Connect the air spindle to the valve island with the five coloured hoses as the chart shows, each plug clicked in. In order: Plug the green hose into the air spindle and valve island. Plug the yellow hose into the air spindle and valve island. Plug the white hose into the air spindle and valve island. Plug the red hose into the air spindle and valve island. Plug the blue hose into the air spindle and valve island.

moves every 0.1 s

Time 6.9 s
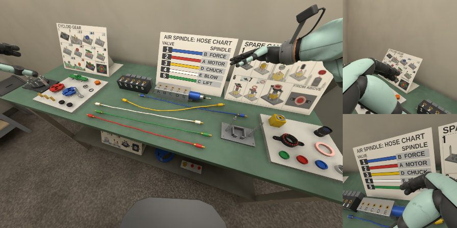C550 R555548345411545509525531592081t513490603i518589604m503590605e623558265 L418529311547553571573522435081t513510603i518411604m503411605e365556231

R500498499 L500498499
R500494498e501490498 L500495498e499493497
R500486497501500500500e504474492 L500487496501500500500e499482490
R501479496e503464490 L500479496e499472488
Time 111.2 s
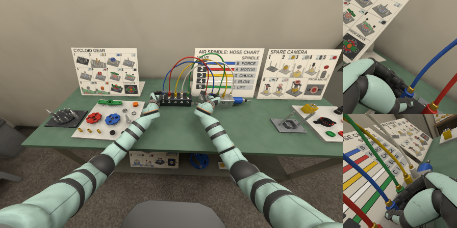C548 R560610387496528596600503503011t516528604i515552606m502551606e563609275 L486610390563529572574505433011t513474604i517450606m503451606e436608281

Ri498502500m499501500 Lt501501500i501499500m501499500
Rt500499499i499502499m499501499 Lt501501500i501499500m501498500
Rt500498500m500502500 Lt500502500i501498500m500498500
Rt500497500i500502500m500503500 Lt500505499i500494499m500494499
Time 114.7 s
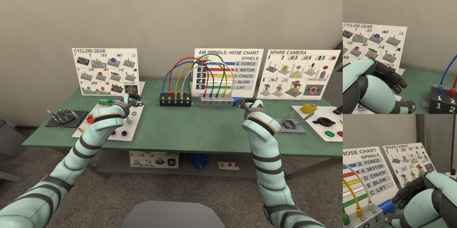C548 R579587344483557581592479534019t513524605i518554606m504555606e586619251 L464588349557560556559518421024t513479604i518442606m504442605e406609267

done
